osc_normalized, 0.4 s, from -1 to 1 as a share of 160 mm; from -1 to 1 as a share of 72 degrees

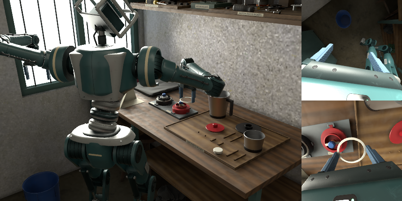R 421 -331 123, 0 0 -100, -58 -81 0, 83. L 196 476 285, -1 0 -100, 17 -99 0, 110. Base. Camera -1211 -536 779, 90 23 -38, 24 -97 -3

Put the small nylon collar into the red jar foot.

[0.316, 0.223, -0.240, 0.005, -0.002, 0.075, -0.34, 0.000, 0.000, 0.000, 0.000, 0.000, 0.000, -1.00, 0.000, 0.000, 0.000]
